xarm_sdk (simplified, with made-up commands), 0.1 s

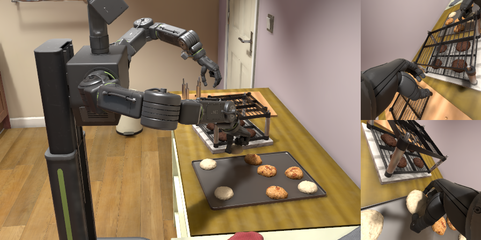R 512 -149 915, 0 0 -100, 69 73 0, 33, tips 13 8 93, 13 70 93, 5 37 55, -8 34 50, -18 33 46. L 455 233 1030, 2 0 -100, -93 36 -1, 26, tips 12 -20 104, 20 -59 105, 5 -58 106, -9 -33 55, -19 -34 49. Camera 319 -1362 1551, 0 92 -39, 100 -1 -1
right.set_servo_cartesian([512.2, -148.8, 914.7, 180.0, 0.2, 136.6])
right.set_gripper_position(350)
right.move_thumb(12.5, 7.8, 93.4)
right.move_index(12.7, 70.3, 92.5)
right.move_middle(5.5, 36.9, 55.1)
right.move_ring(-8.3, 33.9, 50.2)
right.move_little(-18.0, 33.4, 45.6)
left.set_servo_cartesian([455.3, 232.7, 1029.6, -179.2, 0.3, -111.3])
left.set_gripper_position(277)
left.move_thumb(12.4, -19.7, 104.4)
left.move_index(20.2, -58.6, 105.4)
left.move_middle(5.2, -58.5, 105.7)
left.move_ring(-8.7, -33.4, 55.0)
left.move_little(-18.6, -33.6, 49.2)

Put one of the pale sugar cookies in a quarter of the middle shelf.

right.set_servo_cartesian([518.1, -114.2, 969.8, 180.0, 0.1, 135.5])
right.set_gripper_position(195)
right.move_thumb(12.6, 12.8, 92.9)
right.move_index(13.0, 65.5, 92.1)
right.move_middle(5.5, 36.8, 55.6)
right.move_ring(-8.2, 34.9, 49.3)
right.move_little(-18.0, 34.3, 44.7)
left.set_servo_cartesian([424.0, 296.8, 1022.2, -179.7, 0.2, -108.8])
left.set_gripper_position(278)
left.move_thumb(12.5, -19.8, 104.4)
left.move_index(20.1, -58.7, 105.4)
left.move_middle(5.7, -59.1, 105.7)
left.move_ring(-8.8, -33.5, 55.2)
left.move_little(-18.1, -33.6, 48.6)
